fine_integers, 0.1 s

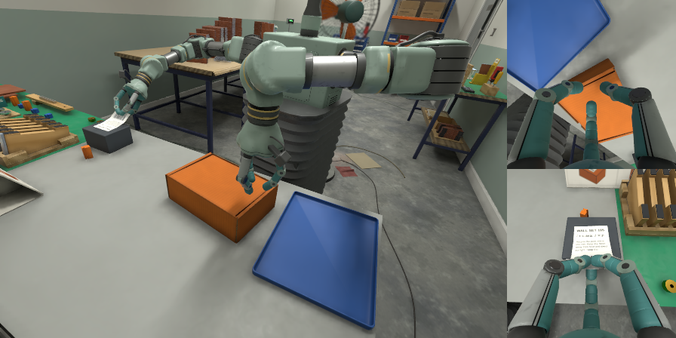R 462 -531 106, 77 16 -62, -12 -91 -39, 1, tips 0 -9 145, 7 3 145, -8 5 145. L 527 175 158, 0 0 -100, 100 2 0, 30, tips 0 23 147, 20 -12 147, -20 -12 147. Base. Camera 888 412 476, -69 -47 -55, -60 79 8
46198,-53120,10646,-25422,4004,-11729,140,0,-886,14509,738,311,14468,-803,455,14547,52749,17503,15844,-22016,-22395,34,3017,0,2328,14672,1974,-1160,14656,-1992,-1166,14668,0,0,0

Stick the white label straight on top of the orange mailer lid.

46492,-52864,13864,-25427,3979,-11734,0,0,-741,14441,571,329,14457,-581,281,14470,52743,17524,15845,-22017,-22400,41,3066,0,2300,14696,2006,-1178,14668,-2025,-1182,14680,1,-16,3
